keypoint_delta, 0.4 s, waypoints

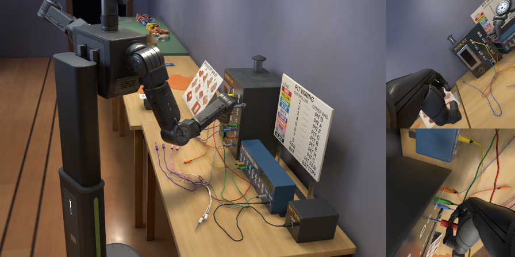R 210 765 1845, 21 12 97, -14 99 -9, 1, tips 12 28 90, 16 47 92, 5 37 53, -9 37 47, -18 35 43. L -247 641 2064, 33 94 7, -92 34 -21, 13, tips 14 -22 90, 14 -58 92, 5 -37 62, -8 -34 55, -18 -33 50. Base. Camera 994, 2 42 91, 100 -5 0

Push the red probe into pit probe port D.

R505521501499456497498447505t504517491i503483489m500500500r500500500l500500500 L499500500496502500504499502t500500500i500500500m500500500r500500500l500500500
